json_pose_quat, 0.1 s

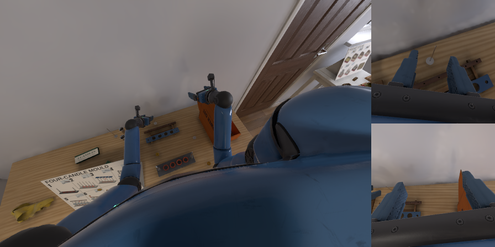R 535 -278 1214, 83 9 -55, 11 -99 0, 94. L 645 50 973, 61 -35 -71, -50 -86 0, 50. Base. Camera 92 -25 1739, 46 -18 -87, -37 -93 0
{"right": {"position": [0.535, -0.278, 1.214], "rotation": [0.025, -0.878, -0.046, -0.475], "gripper": 0.094}, "left": {"position": [0.645, 0.050, 0.973], "rotation": [0.098, 0.893, -0.242, 0.367], "gripper": 0.050}, "base": [0.000, 0.000, 0.000]}

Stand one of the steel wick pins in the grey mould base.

{"left": {"position": [0.648, 0.047, 0.965], "rotation": [0.102, 0.893, -0.240, 0.367], "gripper": 0.030}}
